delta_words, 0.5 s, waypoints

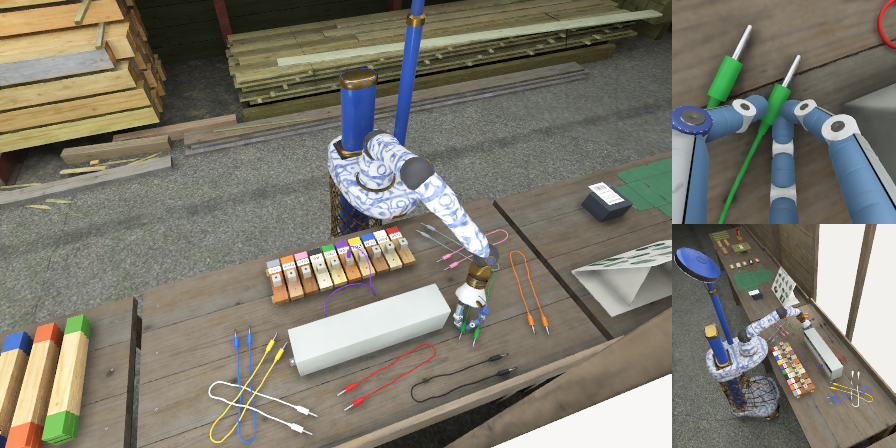R 378 1079 463, -19 86 -46, -88 6 47, 6, tips 0 -23 146, 7 0 148, -2 0 145. Base. Camera 1092, -2 77 64, 100 3 0

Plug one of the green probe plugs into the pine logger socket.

R left 21 up 92 away 16 tipnear 8 ccw 7 tipleft 2 open 8t500515494i476490484m518491487 B500500500
